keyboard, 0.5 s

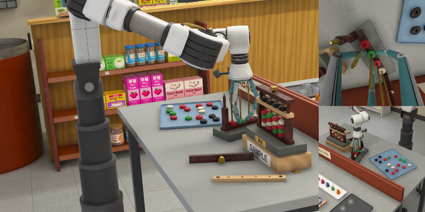R 250 564 1723, 0 100 0, 49 0 87, 29, tips 0 -25 199, 19 10 200, -15 8 199. Base. Camera 1468, -2 28 96, 100 8 0

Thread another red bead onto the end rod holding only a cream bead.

> r97 w1 z13 thumb 0 -1 1 index 3 2 0 middle -5 2 1
